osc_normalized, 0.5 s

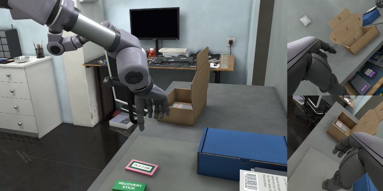R 336 -453 957, 1 1 -100, 58 82 1, 69, tips 15 4 125, 24 88 125, 5 88 126, -14 88 122, -37 88 109. L 404 190 1012, 27 -33 -90, -58 69 -43, 71, tips 15 12 123, 26 -105 125, 5 -44 75, -11 -40 66, -27 -38 59. Base. Camera 208 -1148 1297, 16 93 -34, 98 -19 -5

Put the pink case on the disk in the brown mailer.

[-0.233, -0.466, -0.068, 0.038, 0.002, 0.011, -0.22, 0.000, 0.052, 0.000, -0.003, -0.029, 0.000, 0.000, -0.019, 0.000, 0.000, 0.000, 0.000, 0.000, 0.000, 0.000, 0.000, 0.000, 0.000, 0.000, 0.000, 0.000, -0.49, 0.000, 0.000, 0.000, 0.000, 0.000, 0.000, 0.000, 0.000, 0.000, 0.000, 0.000, 0.000, 0.000, 0.000, 0.000, 0.000, 0.000, 0.000]
